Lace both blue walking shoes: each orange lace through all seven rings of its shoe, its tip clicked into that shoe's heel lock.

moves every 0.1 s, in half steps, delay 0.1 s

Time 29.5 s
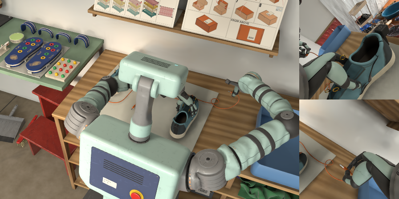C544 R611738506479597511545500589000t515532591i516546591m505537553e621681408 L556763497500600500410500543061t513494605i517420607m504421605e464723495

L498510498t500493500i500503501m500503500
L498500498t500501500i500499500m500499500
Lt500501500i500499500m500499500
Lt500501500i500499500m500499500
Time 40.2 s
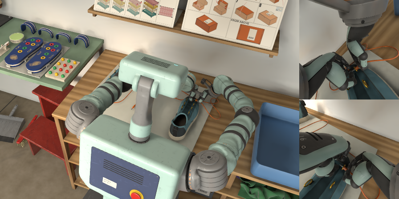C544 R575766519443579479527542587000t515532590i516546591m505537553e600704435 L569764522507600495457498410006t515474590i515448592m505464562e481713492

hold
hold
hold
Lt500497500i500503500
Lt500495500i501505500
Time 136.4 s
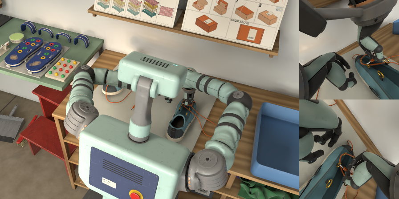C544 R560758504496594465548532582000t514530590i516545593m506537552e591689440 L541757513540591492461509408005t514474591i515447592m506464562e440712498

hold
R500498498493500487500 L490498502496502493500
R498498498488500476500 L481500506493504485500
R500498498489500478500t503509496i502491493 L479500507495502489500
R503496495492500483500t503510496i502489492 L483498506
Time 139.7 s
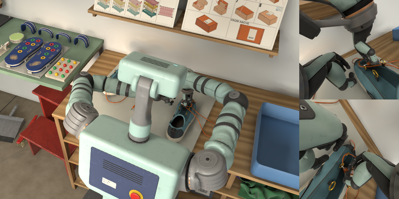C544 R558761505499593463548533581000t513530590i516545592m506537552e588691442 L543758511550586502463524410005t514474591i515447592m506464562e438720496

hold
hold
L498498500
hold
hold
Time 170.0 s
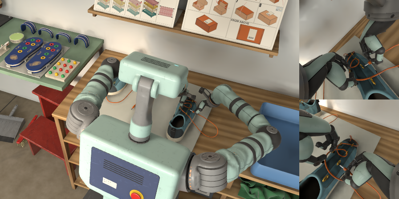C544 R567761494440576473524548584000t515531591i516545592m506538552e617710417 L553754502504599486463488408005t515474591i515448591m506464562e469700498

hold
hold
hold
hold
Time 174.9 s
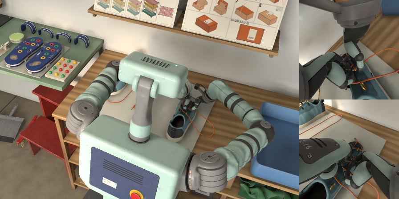C544 R562759497442575468520551584000t515531591i516545592m506538552e613709423 L558758500504599486463488408000t515468590i516456592m506464561e473702497

Lt500494497m500500497
Li501507496m500500497
Lt501493496m500500497
Rt501512493i503488491 Li502508495
Rt500504498i501496498 Lt502492496m500499498
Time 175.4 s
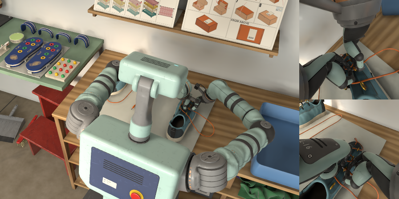C544 R562759497442575468520551584000t515531591i516545592m506538552e613709423 L558758500504599486463488408000t514468590i516456592m506464557e473702497

Rt500499500i500501500 Lt501491495i502509494
Rt500499500 Lm500499498
Rt500498500i499502500 Lt501493496i502507495m500500498
Rt500497500i499503500 Lm500500498
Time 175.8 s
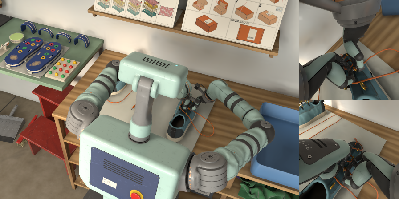C544 R563759497442575468520551584000t515530591i516546592m506538552e613709423 L558758500504599486463488408000t515468590i516456592m506463555e473702497

Rt500495500i499506500m500500501
Rt500496500m500499505
Rt500499500
Rm500500505
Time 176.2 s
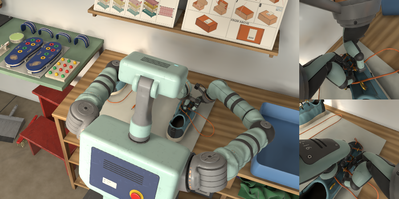C544 R562759497442575468520551584006t515525591i515551592m506537555e613709423 L558758500504599486463488408000t515468590i516456592m506463554e473702497

Rm499500505
hold
Rm500499503
Ri500500499m500500502 L496496499
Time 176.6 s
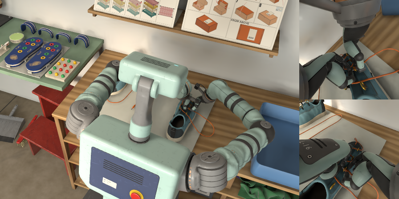C544 R562759497442575468520551584006t515526591i515552592m505537561e613709423 L558758500504599486463488408000t515468590i516456592m506463553e473702497

L494496501
R502496498500500502500 L492496502502502502500
R503496497503500503500 L492494502
R505496495503500505500 L490492502503500505500
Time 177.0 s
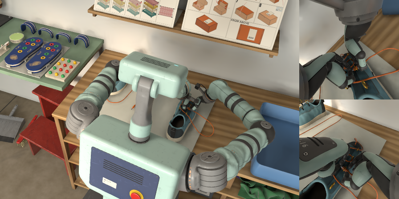C544 R563759497441574469519551584006t515526591i515552591m505537562e613709422 L557758500503599487463489408000t515468590i516456592m506463553e473702497

R507496494504500507500 L490490502506500509500
R512492497505500513500 L492490500508500510500
R516490496505500515500 L492490500509500514500
R518490496507500515500 L494490499509502514500
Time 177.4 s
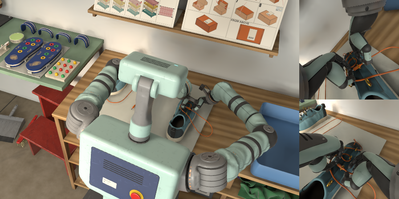C544 R565758497435571471515549586006t515526591i515552591m505537562e615711419 L555757501496600492463491407000t515468590i516456592m506463553e474700497

R516490496507500513500 L496492499507502511500
R510490498 L496494499503500505500
hold
hold
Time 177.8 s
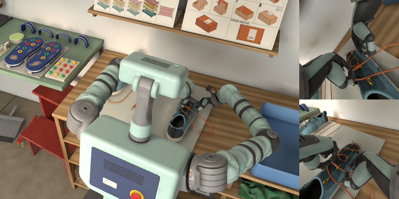C544 R568757496431567474512547587006t515526591i515552591m505537562e617714416 L554756501489599496463492407000t515468590i516456592m506463553e477697496

L498496498500500500500
hold
hold
R483494506500504498500
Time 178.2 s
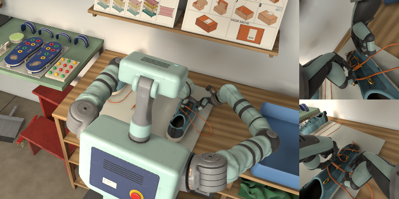C544 R568757497431567474512547587006t515526591i515552591m505537562e617713416 L554756501489599496463492407000t515468590i516456592m506463553e477697496

R468490511501506496500e488486521
R465492510501504494500 Le504496499
R471496507501502496500
R476500501502502498500
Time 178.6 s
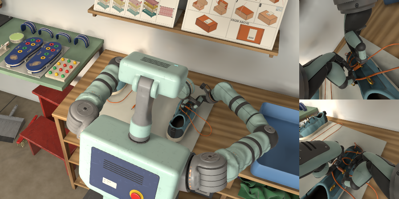C544 R562756499432569476516546587006t515526591i515552591m505537562e616711419 L554756501489599496463492407000t515468590i516456592m506463553e477697496

R481504496
R485506495
R487506497
R491504498
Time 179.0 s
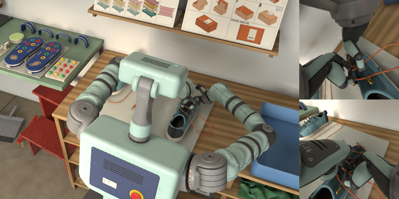C544 R559758499432570476517546587006t515526591i515552591m505537562e614711420 L554756501489599496463492407000t515468590i516456592m506463553e477696496

hold
hold
Rt500503500i500497500
Rt500505500i501495500
hold
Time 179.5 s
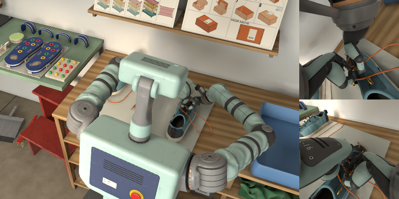C544 R558758499432570476517546587004t515527591i515551592m505537562e614712420 L554756501489599496463492407000t515468590i516456592m506463553e477696496

Rt500499500i501495500
Ri500495500
Rt500500499i500499500
Rt500505497i500498498m500500499
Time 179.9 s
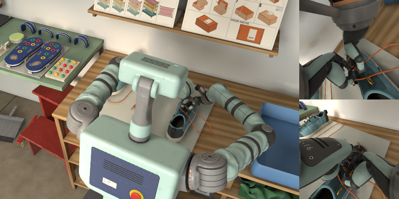C544 R558758499432570476517546587001t515527591i516546592m505537562e614712420 L554756501489599496463492407000t515468590i516456592m506463553e477696496

Rt501508496i501496496m500500497
Rt501508496i501495496
Ri501494497m500500497
Rt501507498m500500497 Lt501494497m500499499
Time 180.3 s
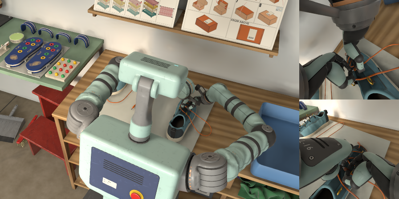C544 R558758499432570476517546587000t515530589i516546591m505537560e614712420 L554756501489599496463492407000t515468590i516456592m506463553e477696496

hold
Rm500500497
hold
hold
Rm500500498
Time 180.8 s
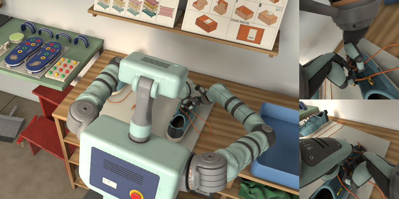C544 R558758499432570476517546587000t515531590i516546591m505537555e614712420 L554756501489599496463492407000t515468590i516456592m506462553e477696496

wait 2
Rm500501498
hold
Ri502492495 Lt500495498i501507496
Rt502513493i503488491m500500501 Lt500498499i500503498
Ri502487491 Lt500501500i500499500
Rt502515492i502486490
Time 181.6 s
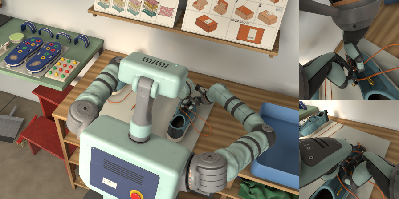C544 R558758499432570476517546587000t515531590i517546591m505538553e614712420 L554756501489599496463492407000t515468591i516457592m506462553e477696496

Ri503485490 Lt500502500i500498500
Rt502515491i503485489 Lt500503500i500497500
Rt502516491i504484488 Lt500506500i499493500m500501503
Lt500504500i499493500m500500505
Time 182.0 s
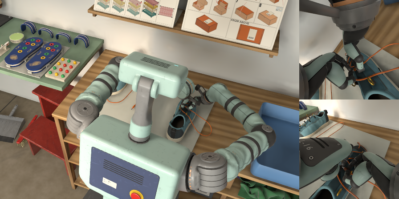C544 R558758499432570476517546587000t515532590i516546592m505538554e614712420 L554756501489599496463492407000t515470591i516454592m506462553e477696496

Rt502517490i504483487 Lm500500505
Lm499500505
Rt502518489i504482486 Lm499501504
L496492501m500501504
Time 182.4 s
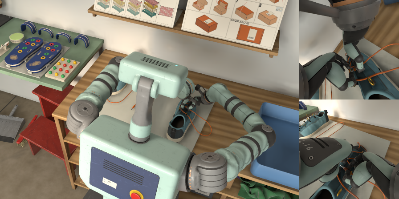C544 R558758499432570476517546587000t515532590i516546592m505538554e614712420 L554756501489599496463492407006t515473591i515448592m506462558e477696496

Rt503518488i505481484m500500499 L494486501m500500502
R496494499 L490482502
R492494502 L485480505m500500501
R484490504 L475476508
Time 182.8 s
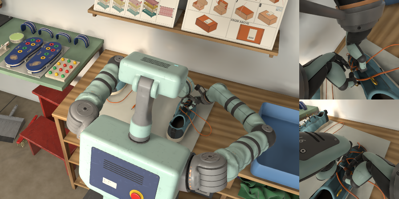C544 R558758499432570476517546587000t515532590i516546592m505538553e614712421 L553754502489599496463492407006t515474591i515447592m505463561e476695496

R479486505 L466474512
R476486503 L466478512
R480488502 L469480509
R484490502 L473482506
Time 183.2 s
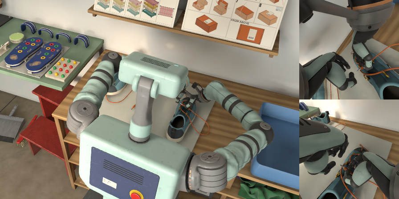C544 R554756500432570476517546587000t515532590i516546592m505538553e613711423 L547749505489599496463492407006t515474591i515447592m505463562e469692498

R484490502 L475486506
R484490502 L473488506
R482490502 L473488506
R487488497501508487500 L474494504501500494500
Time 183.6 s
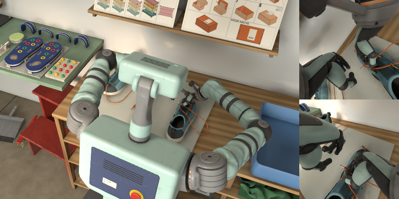C544 R551755501432570476517546587000t515532590i516546592m505538553e611710424 L541746506489599496463492407006t515474591i515447592m505463562e463690499

R495486489503516475500 L476502501503502485500
R499486486505518468500 L468504503502502481500
R499486486505518466500 L461506507501502479500
R499486486503520467500 L461506507503502479500
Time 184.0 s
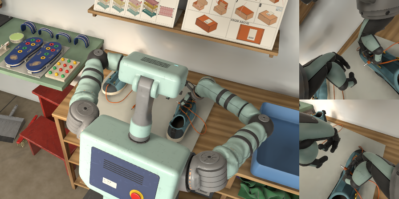C544 R550753500442580484532541586000t515532590i516546592m505538553e611703426 L536747508499600497462497408006t515474591i515447592m505463562e453692500

R499486486503520467500 L464506504504500481500
R501486485503518467500 L466506504502500481500
R501486485503514467500 L468506503502502481500
R503490487496504466500 L479506499501502479500
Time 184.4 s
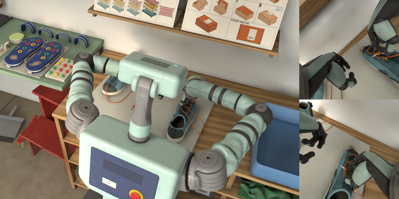C544 R550751498462592493553528580000t515532590i516546592m505538553e607692429 L528749510514599499461505408006t515474591i515447592m505463562e439696499

R508496488489492468500 L494508493501502479500
R508500490485484471500 L504508489504502481500
R510502492483482471500 L510506488504502481500
R511502493483482471500 L511506485501502479500
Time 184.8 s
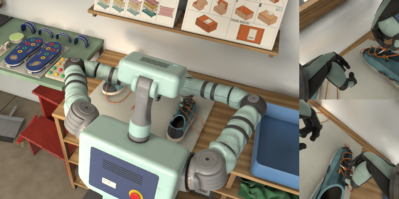C544 R552751495486598486555519581000t515532590i516546592m505538553e601686434 L526751509529596500461512409006t515474591i515447592m505463562e430701498

R510502492484482473500 L511506485501502479500
R509506494489486480500 L524506480501502479500
R506510499493492489500 L539508473502502481500
R504508501497496495500t502518489i505481483 L534504478503500487500
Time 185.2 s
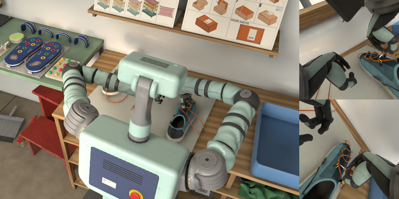C544 R555752494507596475549519585000t515532590i516546592m505538553e595684437 L530752506544590501462519410006t515474591i515447592m505463562e429708497

hold
R502498498 L503498495
R499498496
hold
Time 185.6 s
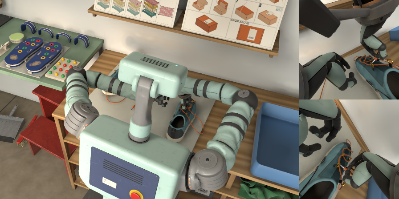C544 R556754494510596473548519586000t515532591i516546592m505538553e594685438 L534753503549587502463523410006t515474591i515447592m505463562e432713497

hold
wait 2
R502496498
R503496497 L501496496
hold
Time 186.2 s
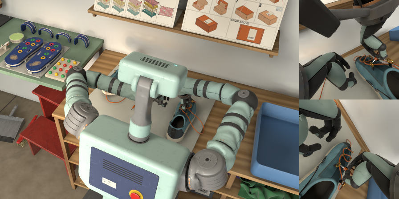C544 R556754494510596473548519586000t515532591i516545592m505538553e595685438 L534753503549587502463523410006t515474591i515447592m505463562e432713497

L502496498
hold
hold
hold
R497500497502498508500 L511498493500500502500
